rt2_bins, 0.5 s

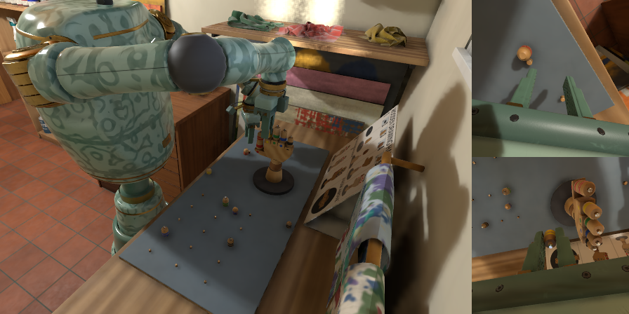R 455 3 236, 0 0 -100, 29 96 0, 17. L 376 251 63, 0 1 -100, -38 92 1, 41. Base. Camera 483 -671 617, -14 81 -58, 98 19 4

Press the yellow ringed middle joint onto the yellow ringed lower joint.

0 133 178 147 128 128 128 253 128 128 128 128 128 128 160 128 128 128
